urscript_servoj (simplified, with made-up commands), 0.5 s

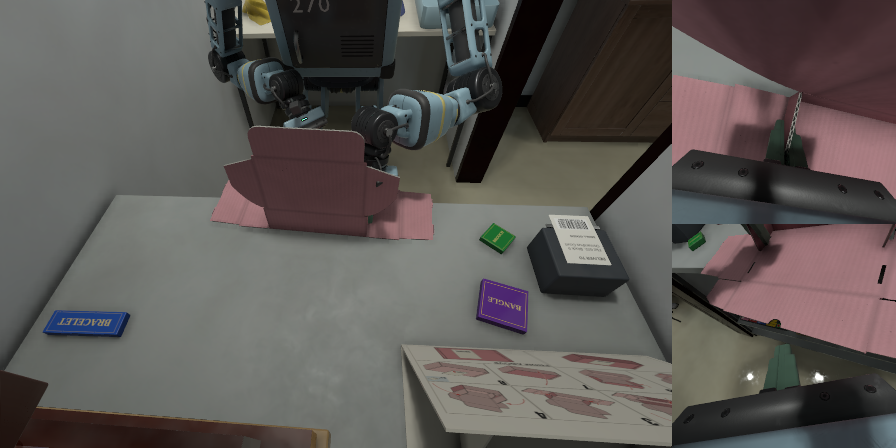R joints 4 22 -45 130 -6 -58 23, 297 -31 784, 57 45 -69, 51 -85 -13, 0. L joints 56 20 -54 97 25 -89 50, 515 102 798, 35 -3 -93, -5 -100 1, 3. Torso joints 459. Base. Camera 980 89 1390, -60 -8 -80, -8 100 -4
right: servoj([0.0720, 0.3759, -0.7782, 2.2631, -0.0988, -1.0122, 0.4002])
right: rq_move(255)
left: servoj([0.9778, 0.3524, -0.9392, 1.6946, 0.4375, -1.5500, 0.8769])
left: rq_move(249)
set_torso([0.459])
set_base([0.000, 0.000, 0.0000])

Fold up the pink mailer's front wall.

right: servoj([0.2637, 0.2746, -0.7670, 2.1724, 0.0242, -1.1490, 0.3547])
right: rq_move(254)
left: servoj([0.9686, 0.3524, -0.9429, 1.6758, 0.4444, -1.5352, 0.8726])
left: rq_move(255)
